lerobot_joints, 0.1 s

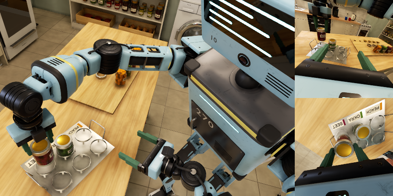R joints 119 23 -92 51 94 -94 -75, 653 -232 164, -1 0 -100, -97 -24 1, 59. L joints 97 34 -91 132 2 -35 73, 407 -82 199, 42 -89 -17, -91 -42 0, 92. Torso joints 436. Base. Camera 648 207 786, -48 -53 -70, -83 54 16
{"right_j1.pos": 118.9, "right_j2.pos": 22.7, "right_j3.pos": -91.9, "right_j4.pos": 51.2, "right_j5.pos": 94.2, "right_j6.pos": -94.1, "right_j7.pos": -75.4, "right_grip.pos": 54, "left_j1.pos": 96.6, "left_j2.pos": 33.6, "left_j3.pos": -91.3, "left_j4.pos": 132.0, "left_j5.pos": 2.4, "left_j6.pos": -35.0, "left_j7.pos": 72.8, "left_grip.pos": 84, "t1.pos": 436.4, "forward.pos": 0.0, "left.pos": 0.0, "turn_left.pos": 0.0}

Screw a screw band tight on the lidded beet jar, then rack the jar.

{"right_j1.pos": 117.8, "right_j2.pos": 21.8, "right_j3.pos": -93.7, "right_j4.pos": 49.3, "right_j5.pos": 94.4, "right_j6.pos": -91.4, "right_j7.pos": -94.5, "right_grip.pos": 45, "left_j1.pos": 96.8, "left_j2.pos": 33.6, "left_j3.pos": -91.2, "left_j4.pos": 132.1, "left_j5.pos": 2.5, "left_j6.pos": -35.1, "left_j7.pos": 72.8, "left_grip.pos": 84, "t1.pos": 435.7, "forward.pos": 0.0, "left.pos": -0.1, "turn_left.pos": 0.0}
